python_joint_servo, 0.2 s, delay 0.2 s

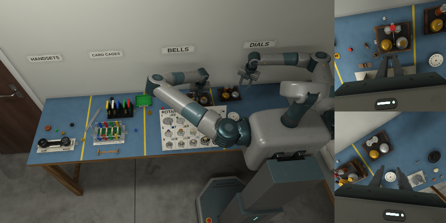R joints 90 22 -98 99 -92 82 -68, 597 -56 205, 1 0 -100, -59 -81 0, 44. L joints 94 49 -113 114 -102 69 -111, 569 265 159, 11 0 -99, 1 -100 0, 17. Torso joints 905. Base. Camera -422 523 1421, 58 -3 -81, -7 -100 -2
right.servo_j([1.565, 0.391, -1.706, 1.720, -1.607, 1.433, -1.184])
right.gripper.move(0.044)
left.servo_j([1.645, 0.848, -1.964, 1.992, -1.777, 1.202, -1.944])
left.gripper.move(0.017)
torso.move(0.905)
base.move(0.000, 0.000, 0.000)

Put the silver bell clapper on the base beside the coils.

right.servo_j([1.721, 0.442, -1.667, 2.002, -1.459, 1.486, -1.034])
left.servo_j([1.616, 0.586, -1.914, 1.869, -1.742, 1.227, -1.806])
left.gripper.move(0.000)
torso.move(0.906)
